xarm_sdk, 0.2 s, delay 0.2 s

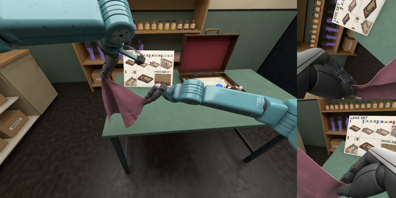R 517 -30 235, 4 69 -72, 100 -4 1, 0, tips 13 39 125, 19 51 126, 4 49 125. L 525 123 376, -4 52 -85, -100 0 5, 0, tips 15 -41 125, 23 -47 125, 5 -47 126. Base. Head -5 42. Camera 131 -7 594, 74 -6 -67, -9 -100 0
right.set_servo_cartesian([516.7, -29.6, 235.3, 179.1, -44.0, 88.4])
right.set_gripper_position(0)
right.move_thumb(13.2, 38.9, 125.5)
right.move_index(18.8, 50.6, 125.6)
right.move_middle(3.7, 49.1, 124.6)
left.set_servo_cartesian([525.2, 123.1, 376.3, 176.5, 31.5, -92.1])
left.set_gripper_position(0)
left.move_thumb(15.2, -40.7, 124.7)
left.move_index(23.2, -47.4, 124.7)
left.move_middle(4.8, -47.0, 125.7)
base.move(0.0, 0.0, 0.0)
head.move(-4.9, 42.0)

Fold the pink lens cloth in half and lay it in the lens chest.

right.set_servo_cartesian([513.1, -53.0, 266.3, 179.2, -33.0, 88.7])
right.move_thumb(16.8, 62.0, 115.8)
right.move_index(19.6, 34.1, 118.6)
right.move_middle(4.3, 44.4, 122.1)
left.set_servo_cartesian([520.3, 123.8, 376.8, 177.4, 23.3, -91.1])
left.move_thumb(17.0, -60.7, 116.7)
left.move_index(19.7, -35.4, 119.7)
left.move_middle(4.7, -40.6, 122.3)
base.move(0.2, 0.1, 0.0)
head.move(-4.8, 42.0)
